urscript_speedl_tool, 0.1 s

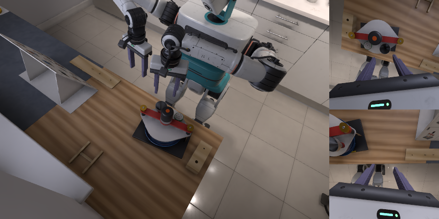R -71 650 633, 0 100 0, -74 0 67, 70. L 54 606 476, -1 100 0, -99 -1 15, 64. Base. Camera 1647, 7 84 54, 100 -8 0

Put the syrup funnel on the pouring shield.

speedl(in_tool([0.000, 0.000, 0.000, 0.00, 0.00, 0.00]), a=5) # right
rq_move(115) # right
speedl(in_tool([-0.095, -0.024, -0.089, 0.00, 0.00, 0.00]), a=5) # left
rq_move(127) # left
set_base([0.000, 0.000, 0.00])
